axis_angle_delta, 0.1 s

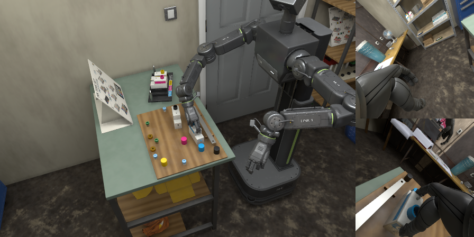R 557 54 91, 0 0 -100, -6 100 0, 78, tips 12 -4 104, 20 87 105, 5 86 105, -8 34 51, -17 33 46. L 469 485 233, 0 0 -100, -83 -56 0, 39, tips 13 -14 104, 20 -65 105, 5 -65 105, -8 -34 56, -18 -33 50. Base. Camera 894 1025 1127, -18 -70 -69, -95 31 -7

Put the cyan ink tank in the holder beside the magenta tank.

right position: 0.0 0.0 0.0; gripper: 6.3; thumb: 0.2 4.2 -0.4; index: -0.1 -1.9 0.4; middle: 0.0 -2.1 -0.1; ring: 0.0 0.0 -0.2; little: 0.0 0.0 -0.2
left position: 0.0 0.0 0.0; gripper: 3.9; thumb: 0.0 -0.1 0.0; index: 0.0 0.1 0.0; middle: 0.0 0.0 0.0; ring: 0.0 0.0 0.0; little: 0.0 0.0 0.0
base: 0.0 0.0 0.0
